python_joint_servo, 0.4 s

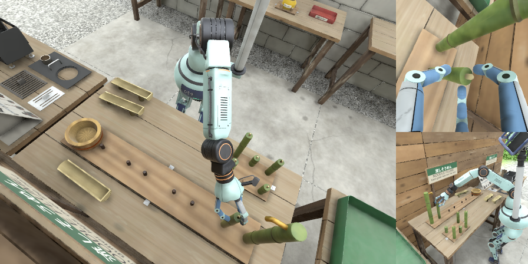R joints -23 45 74 59 21 -19, 667 377 218, 47 56 -68, 88 -29 37, 45, tips 0 -31 147, 27 16 146, -27 15 146. Torso joints 277. Base. Camera 828 215 891, -53 -9 -84, -34 94 11
arm.servo_j([-0.395, 0.786, 1.289, 1.027, 0.363, -0.331])
arm.gripper.move(0.045)
arm.move_thumb(0.000, -0.031, 0.147)
arm.move_index(0.027, 0.016, 0.146)
arm.move_middle(-0.027, 0.015, 0.146)
torso.move(0.277)
base.move(0.000, 0.000, 0.000)

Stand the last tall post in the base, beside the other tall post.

arm.servo_j([-0.383, 0.654, 1.459, 1.125, 0.366, -0.454])
arm.gripper.move(0.053)
arm.move_thumb(0.000, -0.035, 0.147)
arm.move_index(0.030, 0.018, 0.147)
arm.move_middle(-0.031, 0.017, 0.146)
